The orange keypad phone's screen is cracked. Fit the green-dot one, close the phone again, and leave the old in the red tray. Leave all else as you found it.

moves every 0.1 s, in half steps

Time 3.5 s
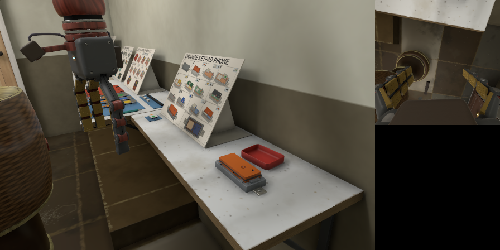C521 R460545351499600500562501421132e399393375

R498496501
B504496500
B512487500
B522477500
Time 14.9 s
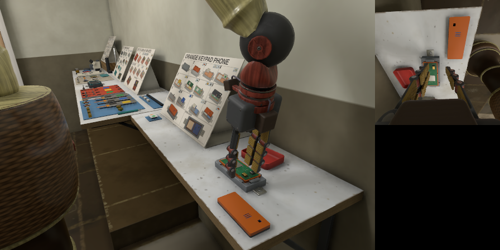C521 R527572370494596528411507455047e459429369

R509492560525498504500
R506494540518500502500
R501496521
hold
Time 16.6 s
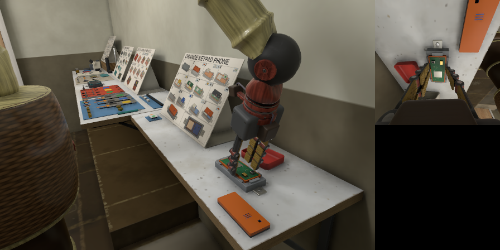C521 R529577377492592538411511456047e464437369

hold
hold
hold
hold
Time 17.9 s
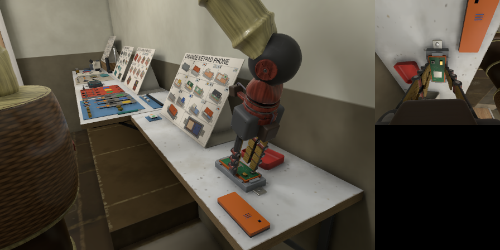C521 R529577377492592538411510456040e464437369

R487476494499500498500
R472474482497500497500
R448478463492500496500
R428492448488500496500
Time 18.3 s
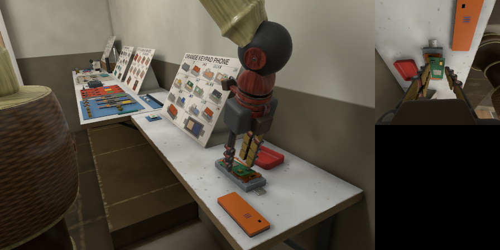C521 R524572373494593536411511456042e459430368

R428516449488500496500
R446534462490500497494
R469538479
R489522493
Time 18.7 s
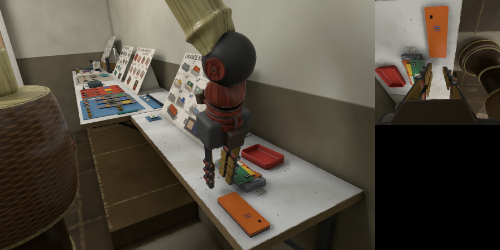C521 R512578365497595530411511455031e455428364

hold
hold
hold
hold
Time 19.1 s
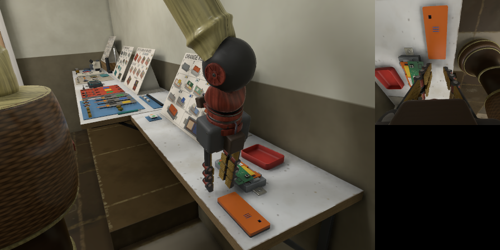C521 R512579365496595530411510455034e455428364

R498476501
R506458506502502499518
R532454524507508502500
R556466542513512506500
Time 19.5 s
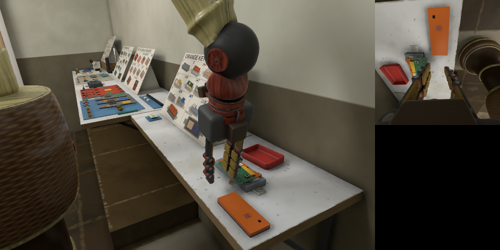C521 R515573367497595532410511458044e454425365

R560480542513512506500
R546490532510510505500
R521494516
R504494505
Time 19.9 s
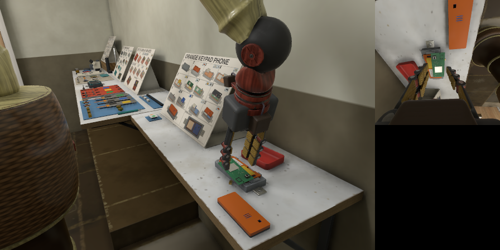C521 R526571374495592538407510465052e459430367

hold
hold
R496506499505500490496
R496514499508500482500
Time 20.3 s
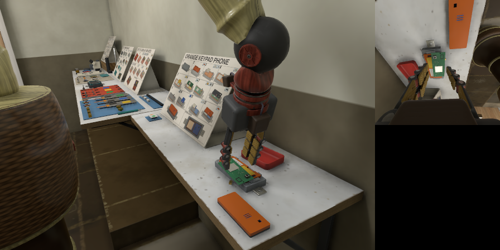C521 R525571374498592539407513465052e458430366

R493518498510500479500
R495516498508500482500
R495516498
R496514499
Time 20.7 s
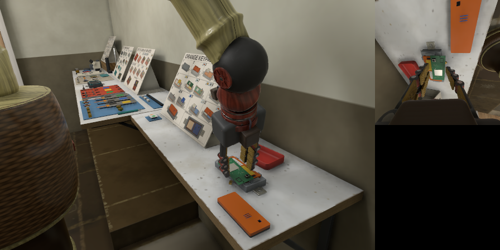C521 R524576373508589545410525466048e457431363

hold
R498500501
R497496499499500498486
hold
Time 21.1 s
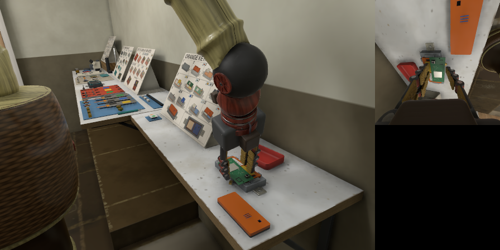C521 R525577373508589544410525466048e457432363

hold
hold
R498496501
hold
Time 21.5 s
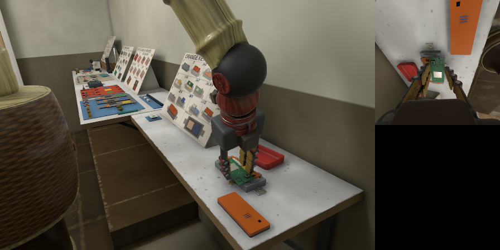C521 R524577373508589544410526466041e457432363

hold
hold
R498496501500500500490
hold
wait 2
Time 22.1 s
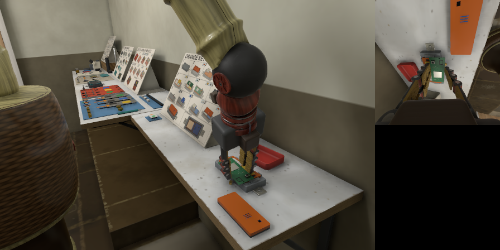C521 R525577373508589544410525466040e457432363

hold
hold
hold
R496490499
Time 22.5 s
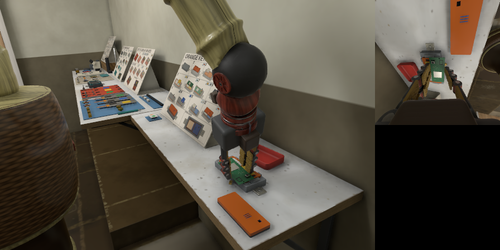C521 R525577373508589544410525466040e457432363

R496482499
R492474495498500501500
R481470490495498504500
R459480475486492507500
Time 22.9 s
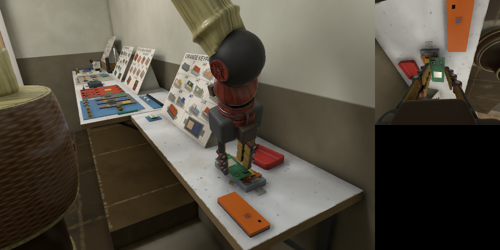C521 R522572372507591542410523464040e455428363

R440496462477488513500
R445522465479490512500
R464538477486492507500
R481542490493496505500
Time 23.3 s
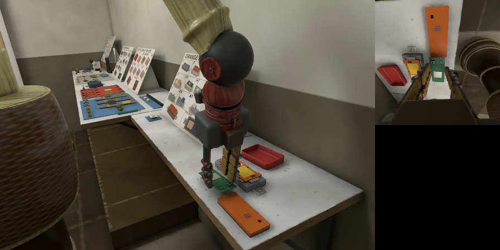C521 R512578365498595531411512456040e454427364

R492530496
R496514499498500501500
hold
hold
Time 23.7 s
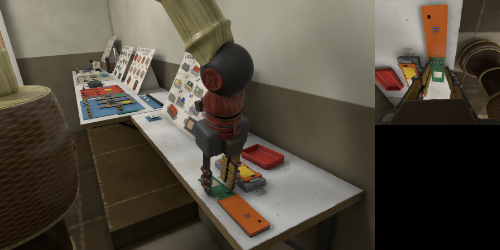C521 R512581365497595530411511456040e456429364

hold
hold
R498498501500500500510
R498498501500500500507
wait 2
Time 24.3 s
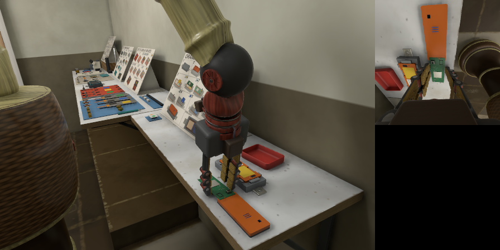C521 R512581365497595530411511456047e456430364

hold
hold
R496492501
R498484501
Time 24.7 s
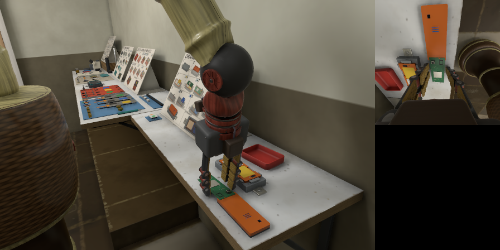C521 R512581365497595530411511456047e456429364

R498474501
R500466500
R512462509504498501500
R532464523514496503500
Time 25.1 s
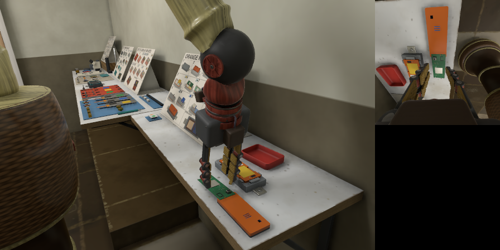C521 R513575366497595531411512455047e454426365

R549474535524496506493
R561486544528496507500
R557494541527496505500
R544494533521496505500
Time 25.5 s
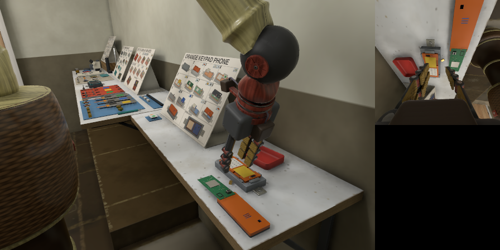C521 R525572374491588546412515455046e461435363

R525494521513498502500
hold
hold
R496496501502502499500
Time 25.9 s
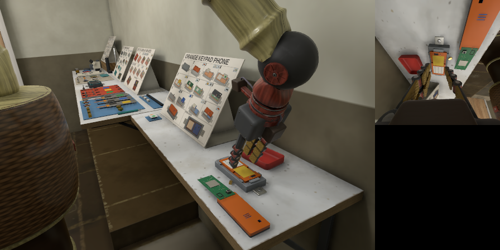C521 R529571376490585551412517455040e463439363

R498498501
hold
hold
hold
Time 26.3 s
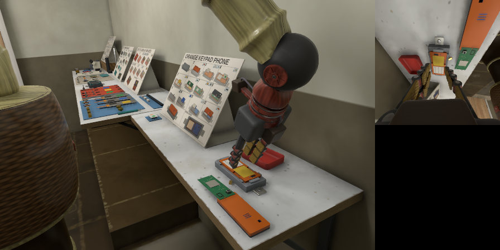C521 R529572376490585552412517456040e463439363

R498510501
R498524501
R498528501
R500518500
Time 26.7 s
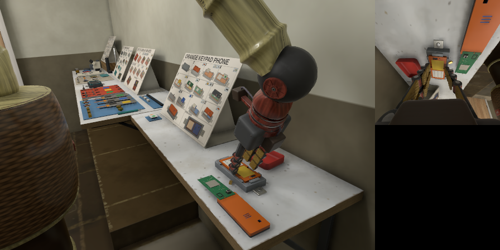C521 R529577376490585552412517455040e465442362

R498508501
hold
hold
R498502501498500501491
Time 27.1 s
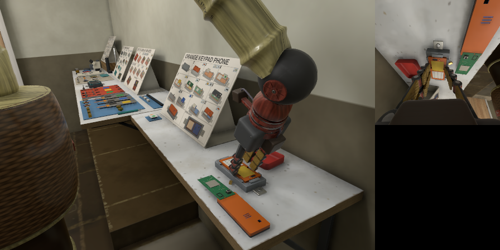C521 R529577376490585552412517456040e465443362

hold
hold
hold
hold
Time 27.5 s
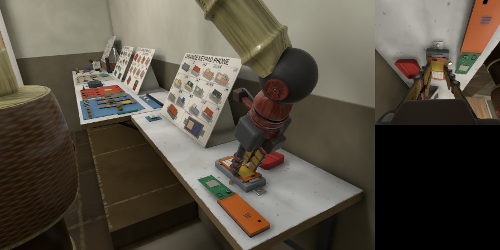C521 R529577376489585551412516455034e465444363

hold
R498498501
R498494501501502497497
R498490501501498497500
R498490501499492498500
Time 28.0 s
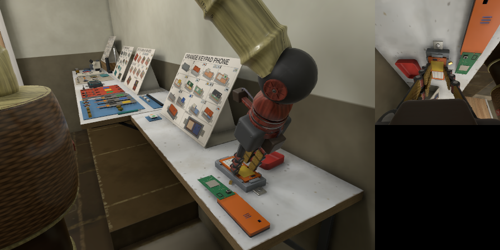C521 R529577376489585552412516455034e465443362

R498492501500484500500
R498496501500480500500
R498496501499482498500
hold
